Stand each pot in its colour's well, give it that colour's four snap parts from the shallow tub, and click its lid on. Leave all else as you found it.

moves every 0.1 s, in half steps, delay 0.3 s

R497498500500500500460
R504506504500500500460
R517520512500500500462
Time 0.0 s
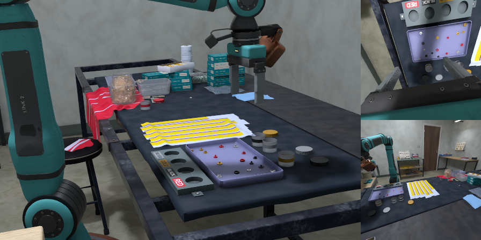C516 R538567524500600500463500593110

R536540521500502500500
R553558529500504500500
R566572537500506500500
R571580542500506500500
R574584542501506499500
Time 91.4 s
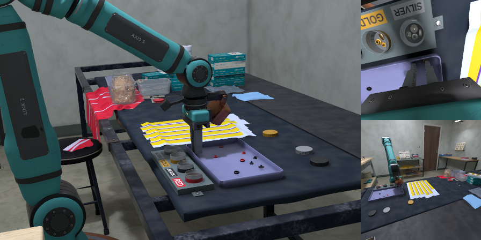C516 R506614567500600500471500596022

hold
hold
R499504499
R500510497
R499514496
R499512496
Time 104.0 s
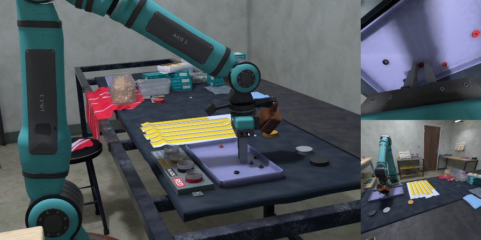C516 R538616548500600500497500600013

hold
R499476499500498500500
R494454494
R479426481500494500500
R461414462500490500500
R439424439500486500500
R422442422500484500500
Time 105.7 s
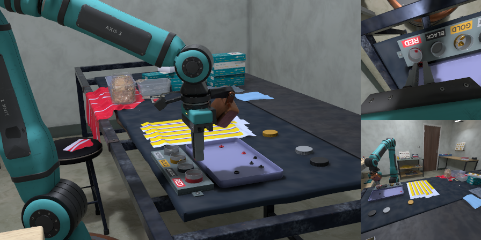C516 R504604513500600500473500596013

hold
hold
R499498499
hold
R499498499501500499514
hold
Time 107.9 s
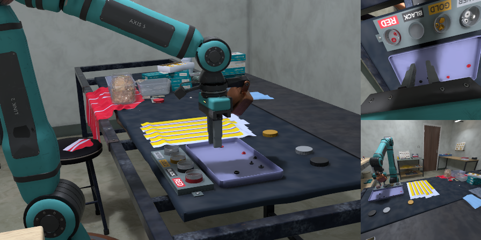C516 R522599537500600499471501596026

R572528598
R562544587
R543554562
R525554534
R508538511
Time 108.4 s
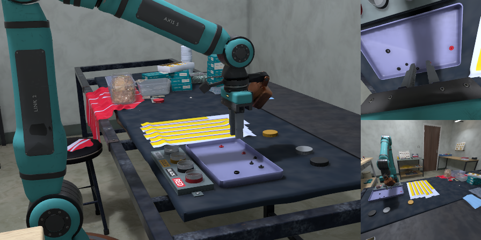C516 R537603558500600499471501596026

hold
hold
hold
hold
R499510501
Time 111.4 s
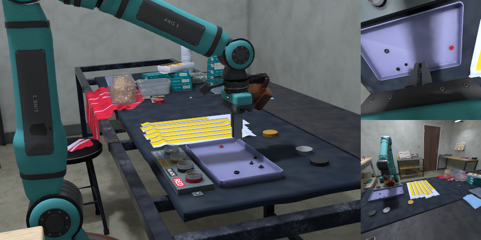C516 R532600550500600500471500596007

R419502387
R419506387
R422518390
R427530398
R448542425
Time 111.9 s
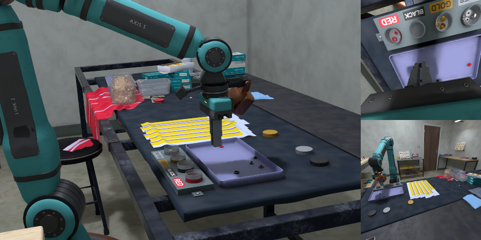C516 R516599527500600501471499596007

R467548454
R485538478
hold
hold
R497500500
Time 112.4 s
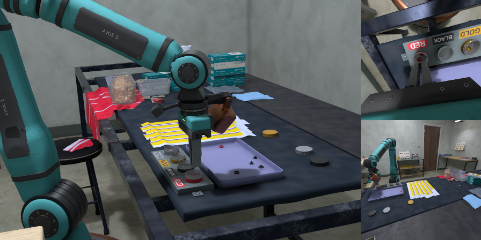C516 R504607510500600500471500596007

hold
hold
R500498500500500500519
hold
hold
R497498500
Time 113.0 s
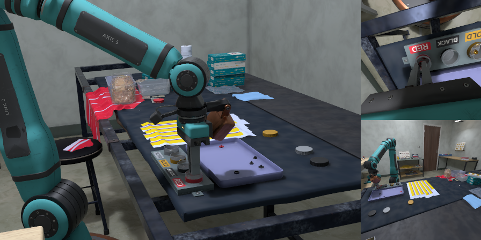C516 R504609510500600500471500596010

hold
hold
R499488501
R500476503500502500500
R504462516500510500500
R508458531500520500500
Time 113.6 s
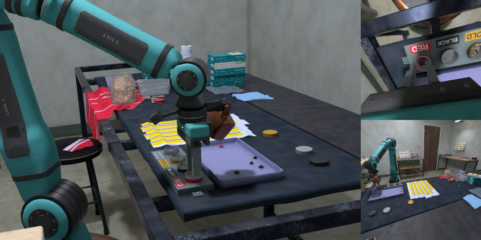C516 R504608510500600500471500596026

R516462551500532500500
R520470567500540500500
R524480577501544499500
R524486583501546499500
R525490584501548499500
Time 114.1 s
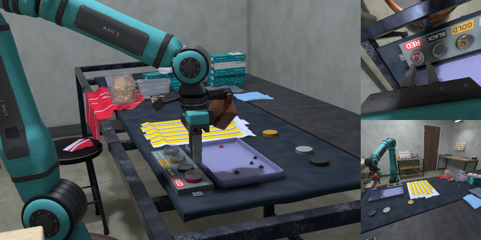C516 R506601517500600499486500599026

R525494584500548500500
R525496584500550500500
R525498584500550500500
R525498584501550499500
R525498584501550499500
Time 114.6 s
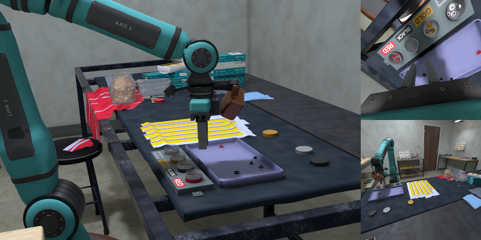C516 R512599534500600499520501598026

R525498584501550499500
R525498584503550500500
R525500584503550500500
R525502584503550500500
R525504584500548500500
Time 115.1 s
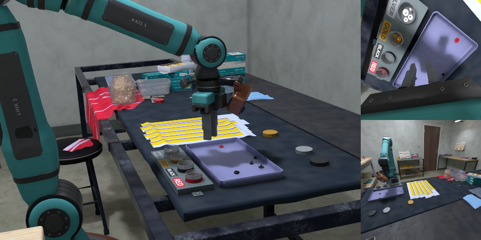C516 R517599552500600499554501584026

R525508584500548500500
R524516583500548500500
R521524577501548499500
R517536561501546499500
R510544543501542499500
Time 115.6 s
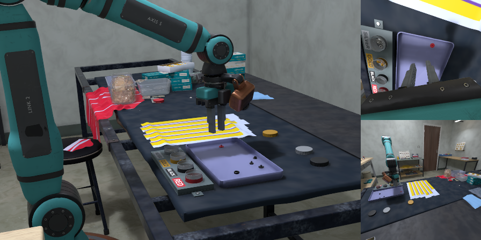C516 R523601569500600499580501560026

R507542524500528500500
R501536510
R500522503
hold
hold
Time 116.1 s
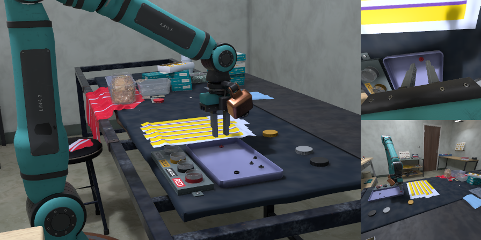C516 R525609578500600499593500538026

hold
R499512499
R499524499
R499532499
R499530499
R499520499
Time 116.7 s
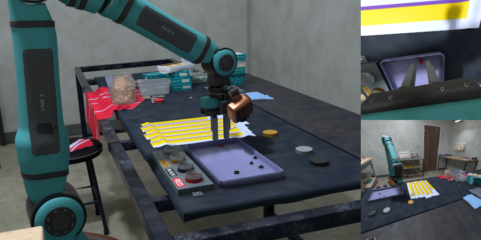C516 R525612578500600499593500538026

hold
hold
hold
R499498499501500499474
hold
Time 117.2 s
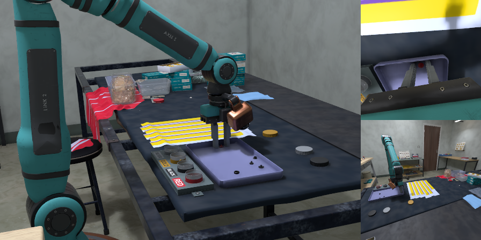C516 R525617578500600499593500538026

hold
hold
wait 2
R499476499
R497454494500496500500
R492426477500484500500
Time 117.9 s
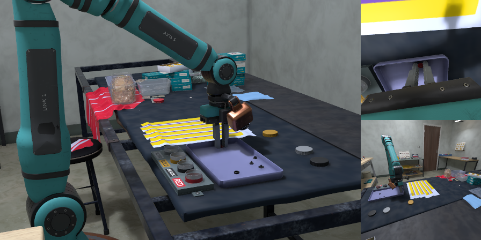C516 R525617578500600500593500538013

R485414456500472500500
R476422426500462500500
R469440402500458500500
R464464385499456501500
R461480376499454501500
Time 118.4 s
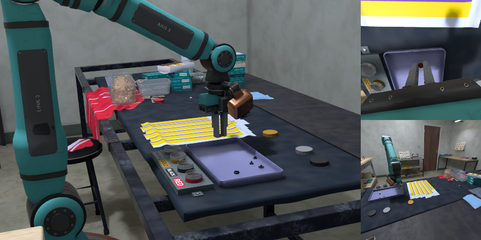C516 R524604572500600500587499549013

R461492373499452501500
R460498372499452499500
R459498373499452499500
R456500373499454499500
R454498375497454500500
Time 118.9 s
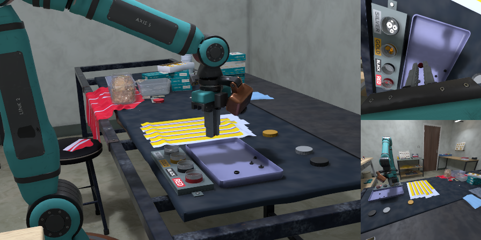C516 R516599547500600501566500575013

R450502376497454500500
R450516384497454500500
R452532399497458500500
R466548430497468500500
R480550461499478501500
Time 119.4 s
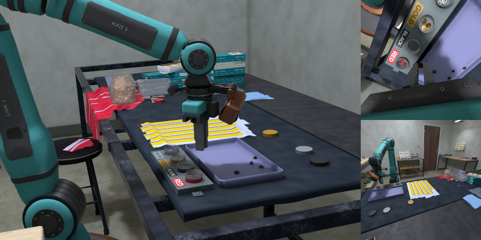C516 R507600522500600501538499593013

R492538486
R496520496500494500500
hold
hold
hold
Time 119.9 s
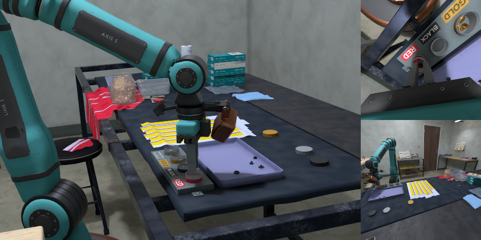C516 R503608513500600500522500597013

hold
R499498499500500500513
hold
hold
hold
hold
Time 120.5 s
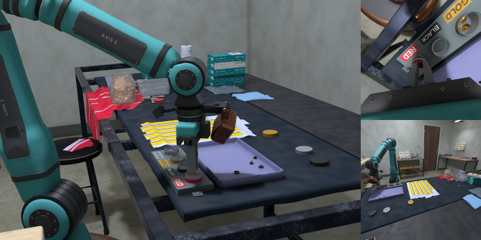C516 R503609512500600500522500598026

hold
R501482501500498500500
R506466503500492500500
R527452513500484500500
R549452525500474500500
R574462537500466500500
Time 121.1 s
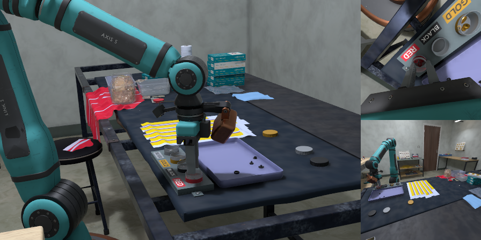C516 R504606513500600500521500598026

R588478543500462500500
R594494546500458500500
R594508546500458500500
R584530541501460499500
R567548532501464499500
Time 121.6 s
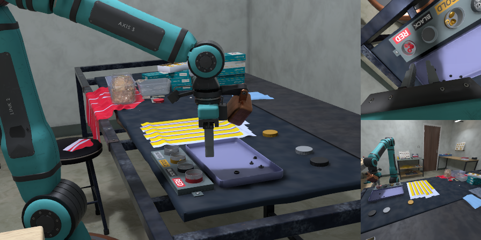C516 R518600520500600500498500600026

R542554521501470499500
R520548512501480499500
R504530504501488499500
hold
hold
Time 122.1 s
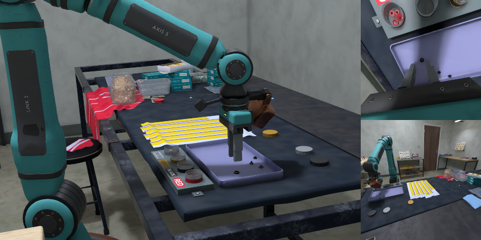C516 R531609526500600500473500596026

hold
R500512500
R500524500
R499532501
R499528501
R499518501
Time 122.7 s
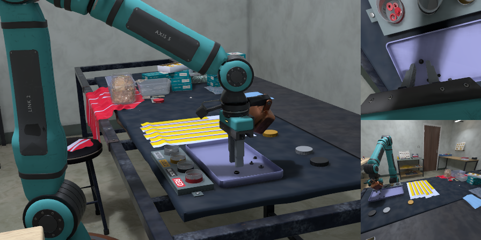C516 R531612526500600500471500596026

hold
hold
R497498500
hold
hold
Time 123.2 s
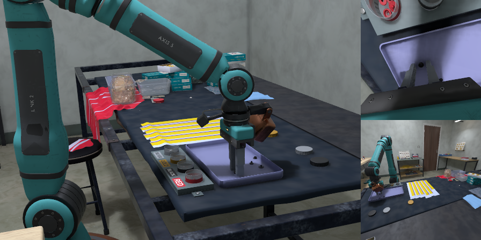C516 R531616526500600500471500596026

R497498500500500500474
hold
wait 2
R500498500
hold
hold
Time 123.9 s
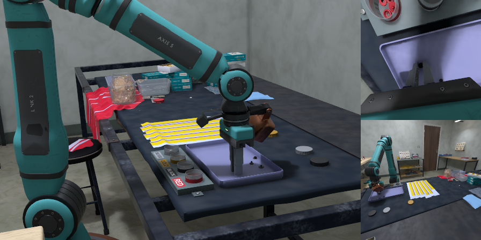C516 R531616526500600500471500596012

R497472500
R493446501
R469416502
R441408505
R404422507
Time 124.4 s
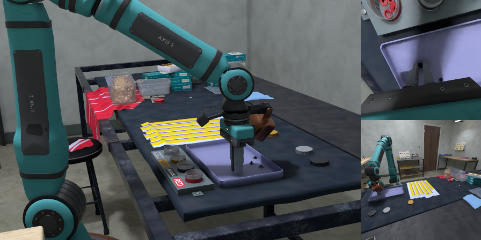C516 R531613526500600500471500596012

R378452509
R365490510
R370520509
R404542507
R442550503
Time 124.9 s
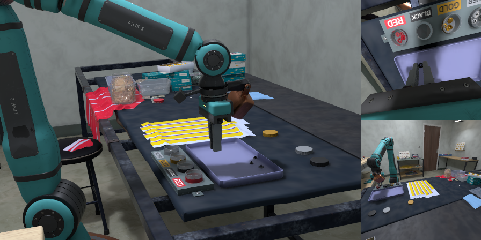C516 R513600527501600500471500596012

R473540501
hold
hold
hold
hold
